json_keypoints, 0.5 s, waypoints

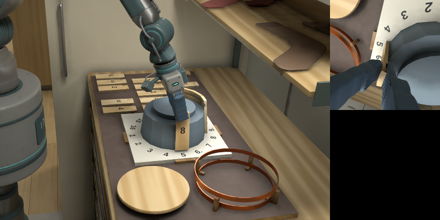R 580 -204 133, 30 -8 -95, -8 99 -11, 8. Base. Camera 347 -1234 701, 16 87 -46, 99 -15 5
{"arm": {"points": [544.2, -194.8, 247.3, 581.6, -218.1, 134.7, 579.4, -190.0, 131.8]}, "base": [0.0, 0.0, 0.000]}

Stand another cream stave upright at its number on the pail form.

{"arm": {"points": [569.4, -205.8, 267.0, 612.9, -214.3, 155.1, 605.2, -195.9, 152.5]}}
